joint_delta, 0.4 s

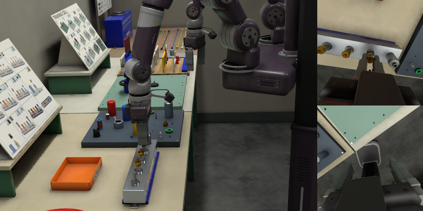R joints -20 12 27 115 0 26 20, 352 -80 155, 0 0 -100, 0 -100 0, 94. L joints 57 30 29 101 0 20 -33, 258 488 74, 0 0 -100, 41 -91 0, 18. Torso joints 801. Base. Camera -443 1526 648, 49 -80 -35, -86 -50 -6

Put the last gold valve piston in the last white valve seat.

L499512505494500488501482 B500500500
